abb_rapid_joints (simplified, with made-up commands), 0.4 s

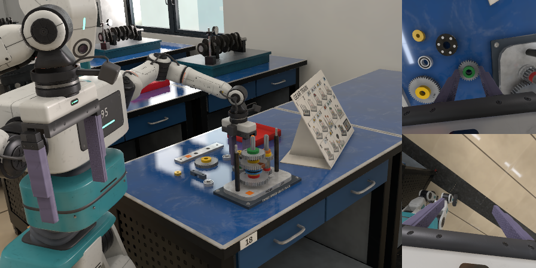R joints -3 121 33 101 -52 108 -153, 333 -384 397, 0 0 -100, 0 -100 0, 128. L joints 62 96 -83 93 -88 69 59, 320 587 26, 0 0 -100, 88 -47 0, 51. Torso joints 356. Base. Camera 769 -944 731, -34 88 -34, 94 34 -6
T_ROB_R: MoveAbsJ [-3.0,121.4,32.8,100.8,-51.6,108.2,-152.5], v10, fine, tool0;
T_ROB_R: g_MoveTo 128.0;
T_ROB_L: MoveAbsJ [62.3,96.0,-82.9,93.1,-88.2,69.5,59.2], v10, fine, tool0;
T_ROB_L: g_MoveTo 50.5;
Set_torso [356.4];
Set_base [0.0,0.0,0.0];

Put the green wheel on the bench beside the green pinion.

T_ROB_L: MoveAbsJ [62.6,96.3,-82.3,93.4,-88.3,70.4,59.3], v10, fine, tool0;
T_ROB_L: g_MoveTo 54.3;
Set_base [-0.1,0.0,0.0];
